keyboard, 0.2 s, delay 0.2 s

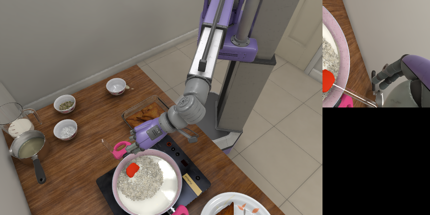R -77 684 387, -45 82 35, -71 -9 -70, 62, tips 15 9 122, 24 86 123, 6 86 122, -9 32 78, -18 32 70. Camera 929, 0 78 62, 100 0 0

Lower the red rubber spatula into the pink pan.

> r3 w2 x1
